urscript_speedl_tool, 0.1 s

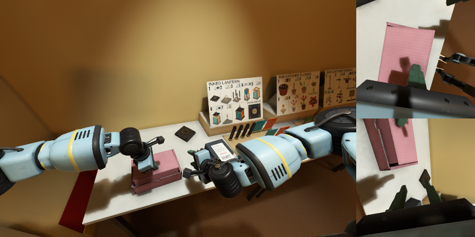R 62 466 314, -34 60 73, -25 -80 54, 46. L -102 499 291, 27 96 12, 29 3 -96, 0. Base. Camera 1380, 0 61 79, 100 0 0

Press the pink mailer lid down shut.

speedl(in_tool([-0.094, 0.099, 0.136, -0.26, -0.04, 0.05]), a=5) # right
rq_move(148) # right
speedl(in_tool([-0.028, 0.027, 0.089, 0.00, 0.00, 0.00]), a=5) # left
rq_move(255) # left
set_base([0.000, 0.000, 0.00])
